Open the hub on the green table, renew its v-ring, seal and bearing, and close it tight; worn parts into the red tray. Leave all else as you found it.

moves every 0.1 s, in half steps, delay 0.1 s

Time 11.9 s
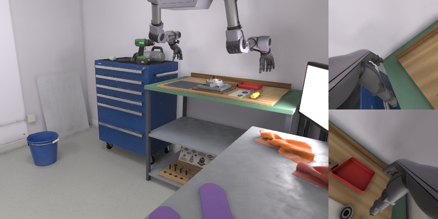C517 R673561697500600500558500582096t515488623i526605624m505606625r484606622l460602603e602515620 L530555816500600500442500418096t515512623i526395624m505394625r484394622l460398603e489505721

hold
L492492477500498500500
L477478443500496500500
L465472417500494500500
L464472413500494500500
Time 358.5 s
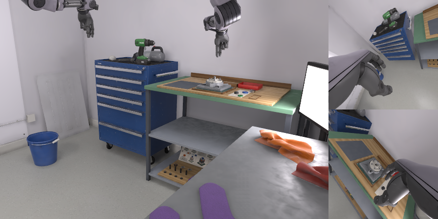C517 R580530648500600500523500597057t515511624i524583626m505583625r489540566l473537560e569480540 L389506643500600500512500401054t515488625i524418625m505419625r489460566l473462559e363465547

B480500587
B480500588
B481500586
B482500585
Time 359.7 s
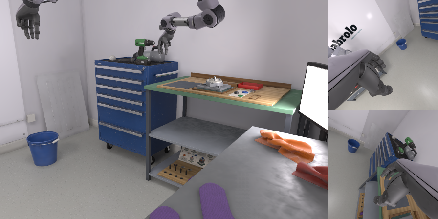C517 R498531673500600500452500588057t515511624i524583626m505583625r489540566l473537560e562480586 L360506542500600499575500434054t515488625i524418625m505419625r489460566l473462559e405465452

B485500565
B486500562
B487500558
B488500555
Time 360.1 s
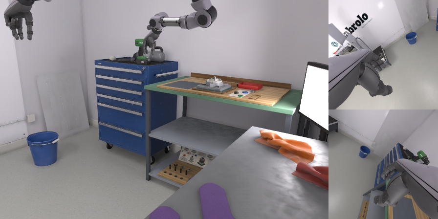C517 R476530669500600500436500577057t515511624i524583626m505583625r489540566l473537560e555480597 L365506515500600499586500449054t515488625i524418625m505419625r489460566l473462559e427465435

B489500551
B489501548
B490501544
B491500540
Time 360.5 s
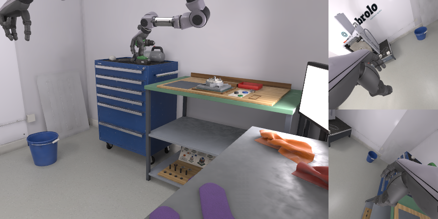C517 R459530663500600500425500567057t515511624i524583626m505583625r489540566l473537560e548480604 L372506494500600499593500463054t515488625i524418625m505419625r489460566l473462559e446465424

B492500535
B493500530
B494500526
B496500522
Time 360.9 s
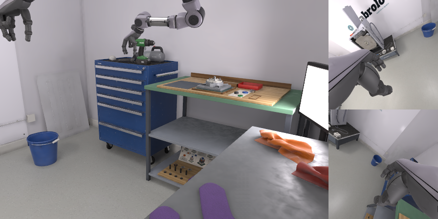C517 R449530658500600500419500559057t515511624i524583626m505583625r489540566l473537560e542480608 L379506481500600499596500472054t515488625i524418625m505419625r489460566l473462559e461465419

B497501518
B497501513
B498500508
hold
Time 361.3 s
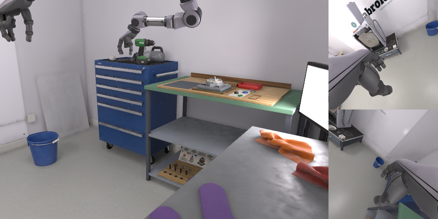C517 R444530655500600500416500555057t515511624i524583626m505583625r489540566l473537560e539480610 L382506475500600499597500477054t515488625i524418625m505419625r489460566l473462559e468465417

hold
hold
hold
hold
R529524488500474500500t500503500i500498500m500497500 L474496530
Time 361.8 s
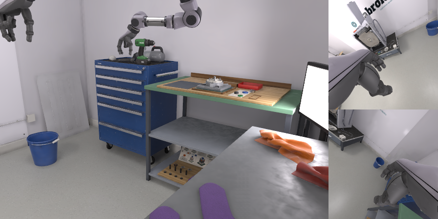C517 R443530655500600500416500555057t515511624i524583626m505583625r489540566l473537560e539480610 L383506475500600499597500477054t515488625i524418625m505419625r489460566l473462559e469466417

R555548476500448500500t501508500i500496500m500496500r500500499l500500499 L450494562500502500500
R574558478500436500500t500502500i500498500m500498500r500499500l500501500 L441494587502506500500
R572564468498430500500l500501500 L435490584500506500500
R574566467498428500500r500500501l500500501 L433488584500504500500
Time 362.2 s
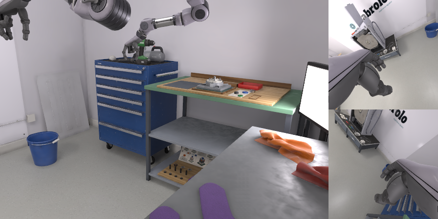C517 R455540650501600500402500520050t515515624i523580626m505580625r489540566l473538559e549471615 L372504487500600500597500475054t515488625i524418625m505419625r489460566l473462559e465485444

R575564471498430500500 L434488588500504500500
R576564467498430500500 L433488586500506500500
R571558462498430500500 L435490582
R569556456500428500500 L433490584500504502500
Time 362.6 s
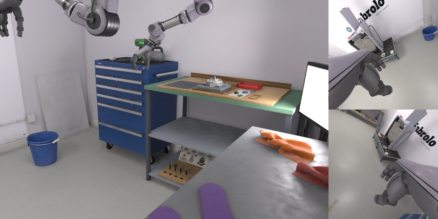C517 R470554644500600501405501470052t515513624i523580626m505580625r489540566l473538560e554463622 L358502505501600500596499471054t515488625i524418625m505419625r489460566l473462559e451492479

R562550453504430497500 L435490584500504502500
R557544448505430495500 L457492556
R555540444507430493500 L485496520500502502500
R556538440511428492500
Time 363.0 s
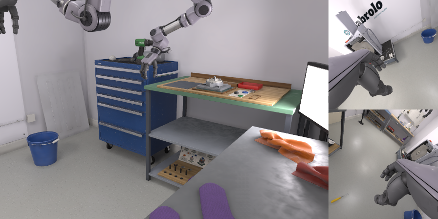C517 R483564634501600505432505427052t515513624i523580626m505580625r489540566l473538560e553466620 L347500520500600500595500469054t515488625i524418625m505419625r489460566l473462559e440488498

R552536436511430494500
R552536436511430494500
R552536436511430492500
R552536436511430492500
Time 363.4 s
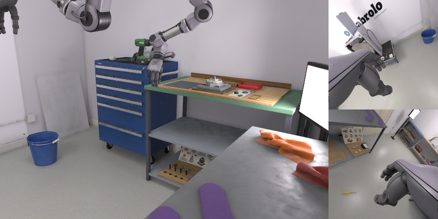C517 R495572621500599514476514404052t515513624i523580626m505580625r489540566l473538560e553473606 L347500520500600500595500469054t515488625i524418625m505419625r489460566l473462559e441488498

R552536436511432492500
R536524457509454495500
hold
hold
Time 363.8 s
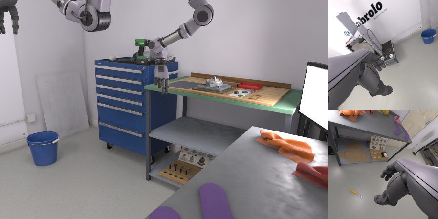C517 R503578611496598520515521403052t515513624i523580626m505580625r489540566l473538560e551478589 L347500519500600500595500469054t515488625i524418625m505419625r489460566l473462559e441488497

hold
R500500498
R500502498 L500504500
R500508500e500508500 L498508500e498508502
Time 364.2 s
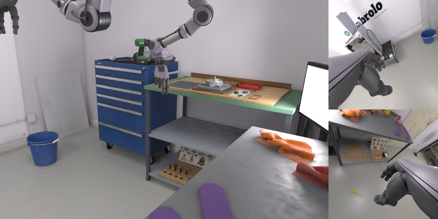C517 R503578611497598521516521403052t515513624i523580626m505580625r489540566l473538560e551479588 L347500520500600500595500469054t515488625i524418625m505419625r489460566l473462559e441488497

R500516500500498500500e500516502 L500514500e498516502
R500522500e500522502 L500520500e498522502
R500526500e500528500 L500528500e498528502
R500534500e500534502 L500536500e498534500
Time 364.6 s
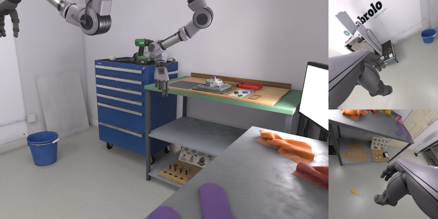C517 R503582611496598520517521404052t515513624i523580626m505580625r489540566l473538560e550482588 L347504520500600500595500469054t515488625i524418625m505419625r489460566l473462559e441491498

R500540500e500540500 L500540500e500540500
R500546500e498544500 L500546500e500542500
R500550500e496546499 L500550500e502544500
R500554500e494548499 L500554500e504544497
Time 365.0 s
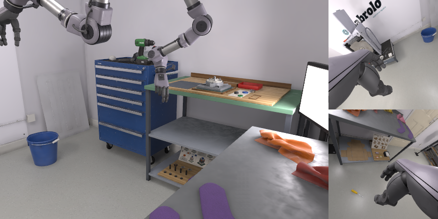C517 R503591611496598521517521404052t515513624i523580626m505580625r489540566l473538560e550490588 L347514520500600500595500469054t515488625i524418625m505419625r489460566l473462559e441499497

R500546500e498544500 L500546500e502542500
R500544500e498542500 L500544500e500542500
R500538500e502540502 L500538500e498540502
R500542500e500542500 L500542500e500542500
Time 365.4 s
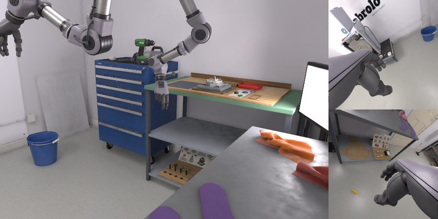C517 R503601611497598521517521404052t515513624i523580626m505580625r489540566l473538560e549500587 L347524520500600500595500469054t515488625i524418625m505419625r489460566l473462559e441508497

R500540500e500540502 L500540500e498542500
R500540500e500542500 L500542500e500540500
R500540500e500540502 L500540500e498540502
R500542500e500542500 L500540500e500540500
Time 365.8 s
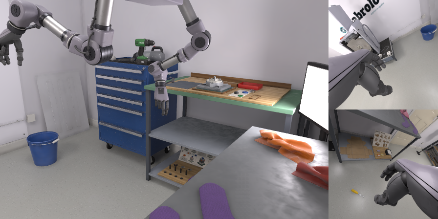C517 R503610611497598521517521404052t515513624i523580626m505580625r489540566l473538560e549509587 L347533520500600500595500469054t515488625i524418625m505419625r489460566l473462559e441517497

R500542500e500542500 L500542500e498542500
R500540500e502542502 L500542500e498542500
R500542500e500542500 L500542500e500542500
R500542500e498542500 L500542500e500542500
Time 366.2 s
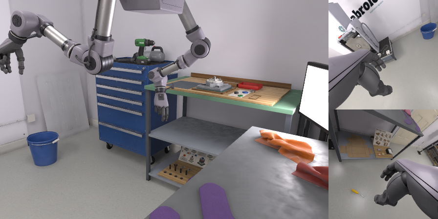C517 R503619611496598521517521404052t515513624i523580626m505580625r489540566l473538560e549517587 L347541520500600500595500469054t515488625i524418625m505419625r489460566l473462559e441526497

R500542500e500542500 L500542500e500542500
R500540500e502542502 L500540500e498542502
R500544500e500544500 L500542500e498544502
R500544500e500544500 L500544500e498544500
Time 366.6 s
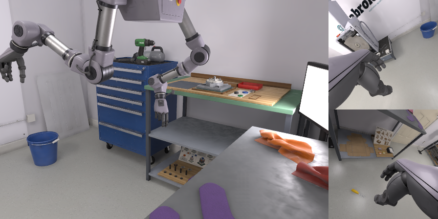C517 R503628611496598521517521404052t515513624i523580626m505580625r489540566l473538560e549526587 L347550520500600500595500469054t515488625i524418625m505419625r489460566l473462559e441535497

R500544500e498544500 L500544500e500542500
R500544500e500544500 L500544500e500542500
R500542500e500542500 L500542500e498542500
R500538500e502540502 L500540500e498542502
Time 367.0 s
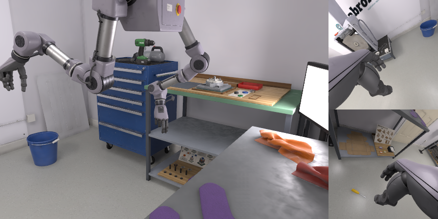C517 R503637611497598521517521404052t515513624i523580626m505580625r489540566l473538560e549536587 L347560520500600500595500469054t515488625i524418625m505419625r489460566l473462559e441545497

R500542500e500542502 L500542500e500542500
R500542500e500542500 L500540500e498542500
R500542498e500542500 L500542498e500542500
R500544500e500544500 L500544500e500542500
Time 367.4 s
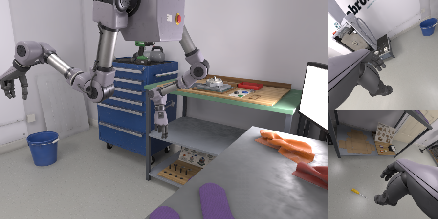C517 R503646611496598521517521404052t515513624i523580626m505580625r489540566l473538560e549545587 L347568520500600500595500469054t515488625i524418625m505419625r489460566l473462559e441554497

R500544500e498544500 L500544500e500542502
R500542500e500542502 L500542500e500542502
R500542500e500542502 L500542500e498542502
R500542500e500542502 L500544500e500542500
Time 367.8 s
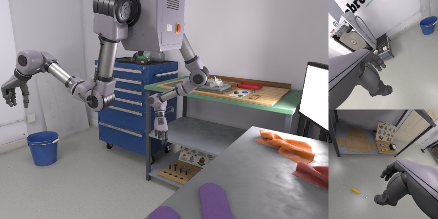C517 R503655611496598521516521404052t515513624i523580626m505580625r489540566l473538560e549554587 L347578520500600500595500469054t515488625i524418625m505419625r489460566l473462559e441563497

R500540500e500540502 L500540500e498540502
R500542500e500542500 L500542500e500542500
R500540500e500542500 L500540500e498542502
R500542500e500542500 L500542500e500542500
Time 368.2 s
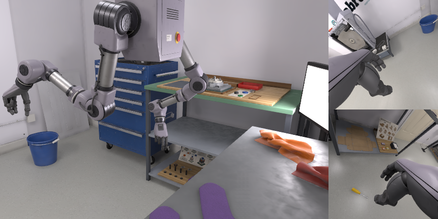C517 R503664611497598521517521404052t515513624i523580626m505580625r489540566l473538560e549563587 L347587520500600500595500469054t515488625i524418625m505419625r489460566l473462559e441572497

R500542500e500542500 L500542500e500542500
R500542500e500542500 L500542500e498542500
R500536500e504540501 L500536500e498542502
R500532500e508538503 L500530500e495540505
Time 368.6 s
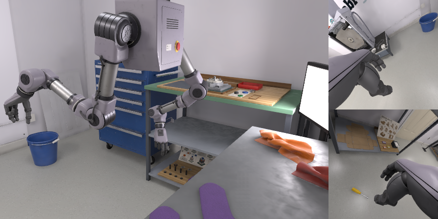C517 R503673611497598521517521404052t515513624i523580626m505580625r489540566l473538560e549572587 L347596520500600500595500469054t515488625i524418625m505419625r489460566l473462559e441581497

R500524500e506530501 L500524500e496532503
R500518500e502520502 L500518500e498520502
R500510500e500510500 L500510500e500508500
hold
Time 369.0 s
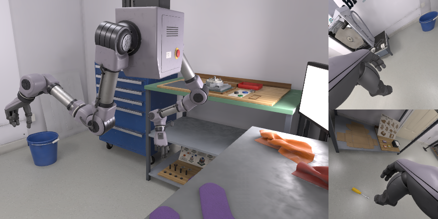C517 R503677611497598521517521404052t515513624i523580626m505580625r489540566l473538560e551578588 L347600520500600500595501469054t515488625i524418625m505419625r489460566l473462559e440588498

hold
R500502500
R500504500 L500504500
R500508500e500508500 L500508500e500506500
R500514500e500514500 L500516500e498514500
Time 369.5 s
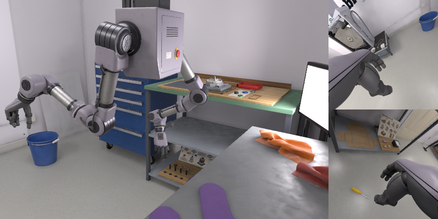C517 R503678611497598521517521404052t515513624i523580626m505580625r489540566l473538560e550579588 L347600520500600500595500469054t515488625i524418625m505419625r489460566l473462559e441588498

R500522500e500522502 L500522500e498522500
R500528500e500528502 L500528500e498528500
R500536500e500536500 L500534500e498536500
R500540500e500540500 L500540498e500540500
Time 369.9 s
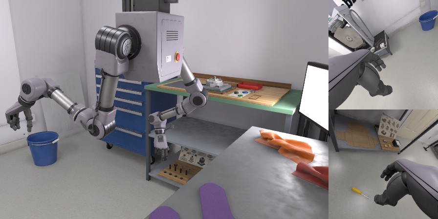C517 R503682611497598521517521404052t515513624i523580626m505580625r489540566l473538560e550583588 L347605520500600500595500469054t515488625i524418625m505419625r489460566l473462559e440592498

R500546500e498542500 L500546498e502542500
R500552500e494546499 L500552500e504544499
R500552500e494546499 L500552500e504544499
R500546500e498544500 L500546500e502542500
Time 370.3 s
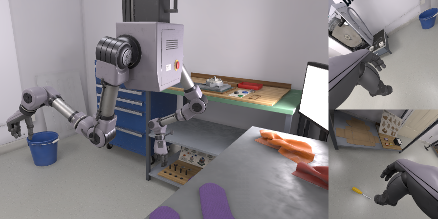C517 R503692611496598521517521404052t515513624i523580626m505580625r489540566l473538560e550592588 L347615519500600500595500469054t515488625i524418625m505419625r489460566l473462559e441601497

R500538500e502540500 L500540500e500540502
R500540500e502540500 L500540500e498542502
R500542500e500542500 L500542500e498542502
R500544500e500544500 L500542500e500542502
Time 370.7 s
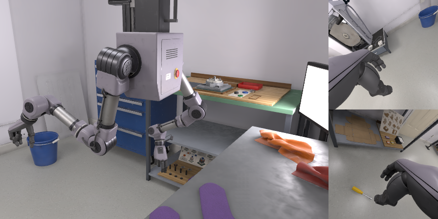C517 R503701611496598521517521404052t515513624i523580626m505580625r489540566l473538560e549601587 L347624520500600500595500469054t515488625i524418625m505419625r489460566l473462559e441610497

R500542498e500542500 L500542500e500542502
R500546500e498544500 L500546500e500544500
R500542500e500542502 L500542500e500542500
R500540500e502540502 L500540500e498542502
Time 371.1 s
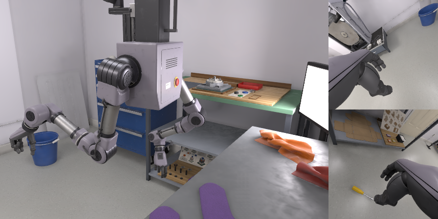C517 R503711611497598521517521404052t515513624i523580626m505580625r489540566l473538560e549611587 L347634520500600500595500469054t515488625i524418625m505419625r489460566l473462559e441620497

R500542500e500542500 L500542500e500542502
R500542500e500542500 L500542500e500540502
R500542500e500542500 L500542500e500542500
R500540500e502542502 L500540500e498542502
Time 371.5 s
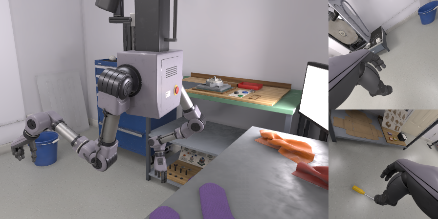C517 R503720611497598521517521404052t515513624i523580626m505580625r489540566l473538560e549620587 L347642520500600500595500469054t515488625i524418625m505419625r489460566l473462559e441629497

R500544500e500544502 L500544500e500544500
R500544500e500542500 L500544500e500542500
R500542500e500542500 L500542500e500542500
R500542500e500542500 L500542500e500542500
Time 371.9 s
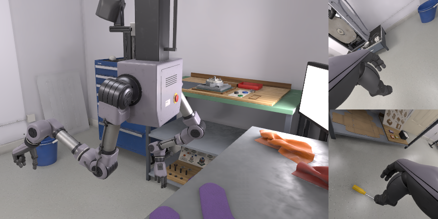C517 R503729611497598521517521404052t515513624i523580626m505580625r489540566l473538560e549629587 L347652520500600500595500469054t515488625i524418625m505419625r489460566l473462559e441638497

R500542500e500542500 L500542500e500542502
R500544500e498544500 L500544500e500542500
R500542500e500542500 L500542500e500542500
R500542500e500542500 L500542500e500542500
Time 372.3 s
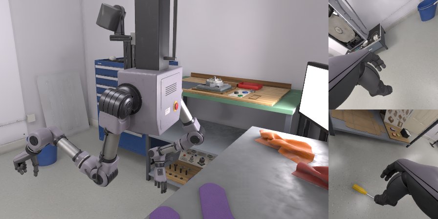C517 R503738611497598521517521404052t515513624i523580626m505580625r489540566l473538560e549638587 L347661520500600500595500469054t515488625i524418625m505419625r489460566l473462559e441647497

R500540500e502540502 L500540500e498542502
R500542500e502542502 L500542500e498544502
R500544500e500544500 L500544500e500544500
R500544500e500544500 L500544500e500542500
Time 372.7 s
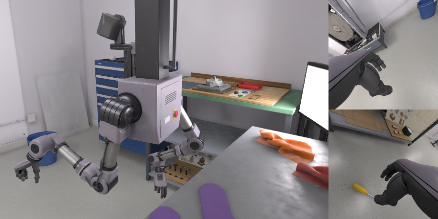C517 R503747611496598521517521404052t515513624i523580626m505580625r489540566l473538560e549647587 L347670520500600500595500469054t515488625i524418625m505419625r489460566l473462559e441656497

R500544500e500542500 L500544500e500542500
R500542500e500542500 L500542500e500542500
R500542500e500542500 L500542500e500542500
R500542500e500542500 L500542500e500542500
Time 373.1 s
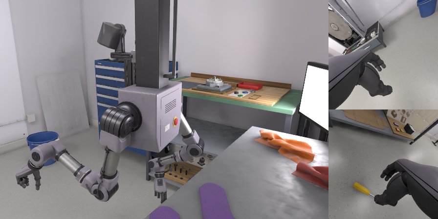C517 R503757611497598521517521404052t515513624i523580626m505580625r489540566l473538560e549656587 L347679520500600500595500469054t515488625i524418625m505419625r489460566l473462559e441665497

R500540500e500540500 L500542500e500540500
R500542500e500542500 L500542500e500542500
R500540500e502542502 L500540500e498542502
R500536500e504540501 L500536500e496542503
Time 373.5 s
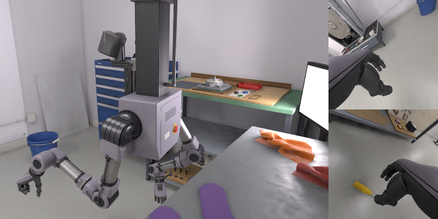C517 R503765611497598521517521404052t515513624i523580626m505580625r489540566l473538560e549665587 L347688520500600500595500469054t515488625i524418625m505419625r489460566l473462559e441674497

R500530500e508536503 L500530500e495540505
R500522500e506526501 L500520500e496528503
R500516500e502516502 L500516500e498516502
R500510500e498508500 Le500506500
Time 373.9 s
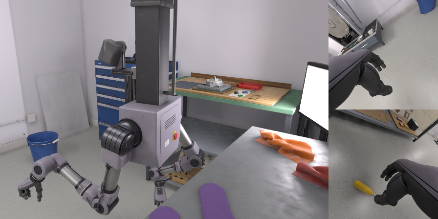C517 R503772611497598521516521404052t515513624i523580626m505580625r489540566l473538560e551673588 L347694520500600500595500469054t515488625i524418625m505419625r489460566l473462559e440682498

hold
hold
hold
R502522502t500502500i500498500m500498500
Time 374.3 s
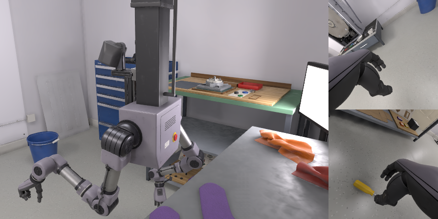C517 R503773611497598521517521404052t515513624i523580626m505580625r489540566l473538560e550674588 L347695520500600500595500469054t515488625i524418625m505419625r489460566l473462559e440683498

R503544504500502500500t500504500r500500499l500500499
R501554504t501514498i499493499m500494498r500500497l500500498
R501556506t500502500i500499500m500499500r500500499l500500499
R501554506t500497500r500500501
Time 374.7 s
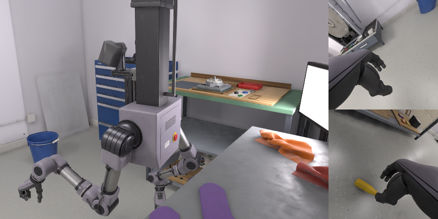C517 R504782612497598520516521403039t515522624i523575625m505576624r489540565l473538559e546676588 L347695520500600500595500469054t515488625i524418625m505419625r489460566l473462559e440683498

R503550506500502500500l500500501
R503538504 L502502500
R502526502
hold
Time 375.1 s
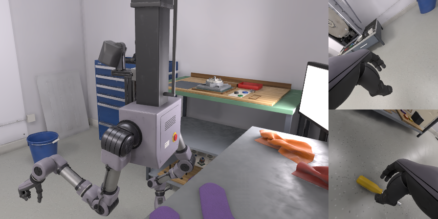C517 R504791613497598520515521403047t515516624i523578626m505578625r489540566l473538559e538680589 L347695520500600500595500469054t515488625i524418625m505419625r489460566l473462559e441683498

R500504500
hold
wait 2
R504520499
R510540501
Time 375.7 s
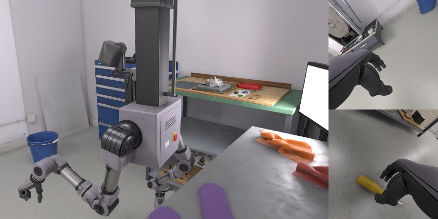C517 R504792613497598521515521403047t515516624i523578626m505578625r489540566l473538560e536681589 L347695520500600500595500469054t515488625i524418625m505419625r489460566l473462559e441683497

R512548500
R512546500
R508536501
R502524502
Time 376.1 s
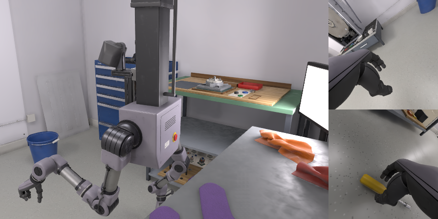C517 R507802613497598520515521403047t515516624i523578626m505578625r489540566l473538560e528683590 L347695519500600500595500469054t515488625i524418625m505419625r489460566l473462559e441683497

R500518500
R502514500
R500510500
hold
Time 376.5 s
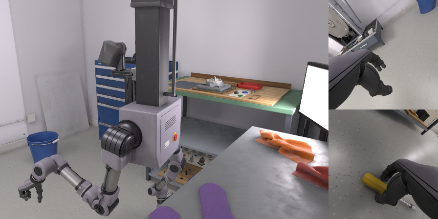C517 R507805613497598520515520403046t515516624i523576625m505577625r489540566l473538560e523684592 L347695520500600500595500469054t515488625i524418625m505419625r489460566l473462559e441683497

hold
Rt500502500i500500501m500499500
Rt500505500i500496500m500496500
Rt500505500m500496500
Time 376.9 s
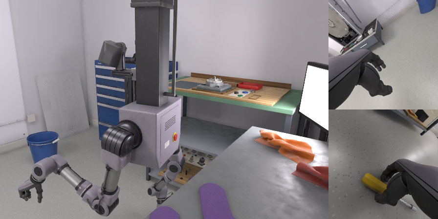C517 R507806612498598519515519403043t515517624i523575625m505576625r489540566l473538560e523685592 L347696520500600500595500469054t515488625i524418625m505419625r489460566l473462559e441683497

Rt500504500i500497500m500496500
Rt500498501i500497501m500496501
Rt500498500m500496500
Rt500498500i500497501m500495500
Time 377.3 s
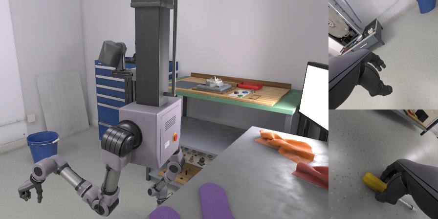C517 R507806612498598519515519403037t515519625i523572625m505570625r489540566l473538560e523685592 L347696519500600500595500469054t515488625i524418625m505419625r489460566l473462559e441683497

Ri500496501m500495500
Ri500496500m500495500
Ri500495500m500495500
Ri499494500m500495500
Ri500495500m500495500
Ri499494500m500498500
